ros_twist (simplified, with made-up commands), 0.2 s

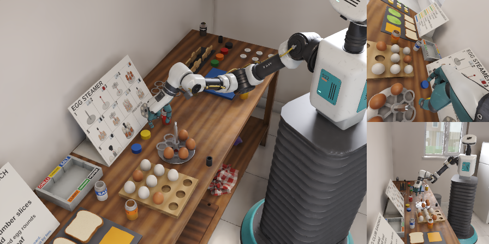R 518 -416 167, 1 0 -100, 100 -10 1, 33, tips 15 13 124, 14 80 125, 6 43 74, -10 40 66, -21 39 60. Base. Camera 1076 674 1268, -39 -63 -67, -85 53 -1

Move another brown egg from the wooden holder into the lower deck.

twist: {linear: {x: 0.196, y: 0.201, z: 0.002}, angular: {x: -0.01, y: 0.04, z: 0.23}}
gripper: {position: 0.034}
thumb: {thumb_x: 0.000, thumb_y: 0.000, thumb_z: 0.000}
index: {index_x: 0.000, index_y: 0.000, index_z: 0.000}
middle: {middle_x: 0.000, middle_y: 0.000, middle_z: 0.000}
ring: {ring_x: 0.000, ring_y: 0.000, ring_z: 0.000}
little: {little_x: 0.000, little_y: 0.000, little_z: 0.000}
cmd_vel: {linear: {x: 0.000, y: 0.000}, angular: {z: 0.00}}
